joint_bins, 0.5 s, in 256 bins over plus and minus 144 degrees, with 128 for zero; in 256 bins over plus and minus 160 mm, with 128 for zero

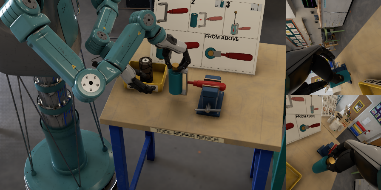R joints 48 31 -50 110 23 -92 57, 510 -158 169, 0 0 -100, 100 -9 0, 22, tips 13 27 125, 24 64 125, 7 64 125. L joints 49 -13 -90 84 -10 -74 12, 407 -191 120, 72 24 -65, -31 95 0, 66, tips 15 -6 124, 21 -87 126, 4 -88 126. Torso joints 398. Base. Camera 494 -1429 1245, -6 72 -69, 100 4 -5

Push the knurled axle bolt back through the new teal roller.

134 135 128 115 169 148 66 92 128 122 127 128 134 128 128 133 128 129 128 127 128 129 128 129 176 128 128 128 128 128 128 128 128 128 128 128 128 128
